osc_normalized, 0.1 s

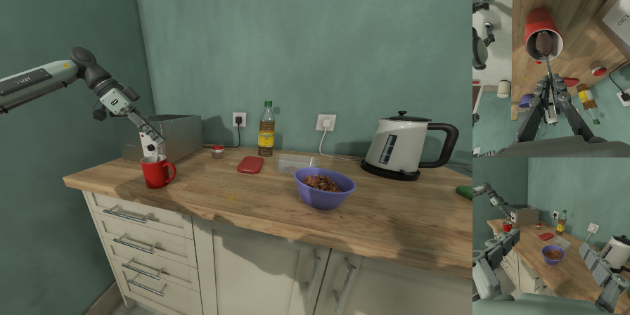R 362 -223 1235, 76 65 -7, 64 -76 -6, 116. L 557 415 1076, 35 -47 -81, 84 55 5, 8. Head 17 20. Camera 157 28 1188, 90 28 -34, 30 -95 0

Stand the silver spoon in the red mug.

[0.000, 0.000, 0.000, 0.000, 0.000, 0.000, -1.00, -0.009, 0.005, -0.052, 0.000, 0.000, 0.000, 1.00, 0.000, 0.000]
